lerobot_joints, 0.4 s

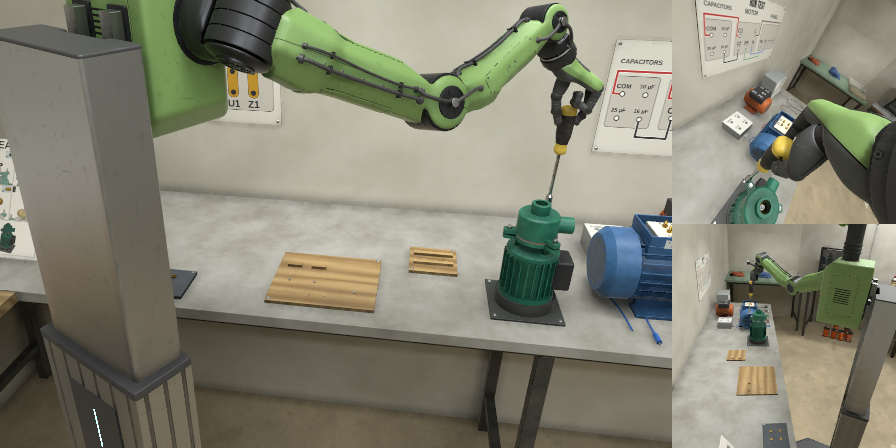R joints 58 26 58 -83 36, 696 -452 414, 11 9 -99, 63 -78 0, 14, tips 15 26 124, 15 63 125, 6 45 63, -10 43 56. Torso joints 923. Base. Camera -530 -760 767, 72 52 -46, 60 -80 2
{"j1.pos": 58.0, "j2.pos": 26.1, "j3.pos": 57.5, "j4.pos": -82.6, "j5.pos": 35.8, "grip.pos": 14, "thumb_x.pos": 14.9, "thumb_y.pos": 25.7, "thumb_z.pos": 124.2, "index_x.pos": 15.4, "index_y.pos": 63.4, "index_z.pos": 125.4, "middle_x.pos": 6.4, "middle_y.pos": 45.2, "middle_z.pos": 62.7, "ring_x.pos": -10.0, "ring_y.pos": 43.0, "ring_z.pos": 55.8, "t1.pos": 923.5, "forward.pos": 0.0, "left.pos": 0.0, "turn_left.pos": 0.0}

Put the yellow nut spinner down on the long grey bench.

{"j1.pos": 62.3, "j2.pos": 27.4, "j3.pos": 58.9, "j4.pos": -88.1, "j5.pos": 33.1, "grip.pos": 0, "thumb_x.pos": 16.8, "thumb_y.pos": 43.3, "thumb_z.pos": 119.3, "index_x.pos": 18.1, "index_y.pos": 46.3, "index_z.pos": 119.4, "middle_x.pos": 6.4, "middle_y.pos": 45.0, "middle_z.pos": 62.2, "ring_x.pos": -10.0, "ring_y.pos": 43.0, "ring_z.pos": 55.8, "t1.pos": 923.5, "forward.pos": 0.0, "left.pos": 0.0, "turn_left.pos": 0.0}
